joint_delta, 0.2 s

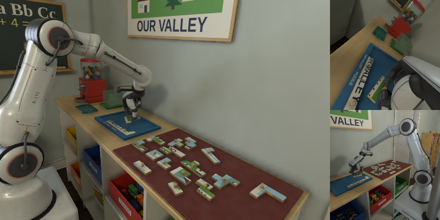R joints -12 17 99 24 62 -108, 594 241 59, 6 -3 -100, 18 98 -2, 0, tips 25 52 154, 26 80 156, 9 63 89, -14 60 80, -31 60 72. Torso joints 355. Base. Camera 50 -639 479, 63 70 -33, 75 -65 5

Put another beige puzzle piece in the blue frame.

R492547437464616392500t500504498i500496498m500500500r500500500l501500500 B500500500
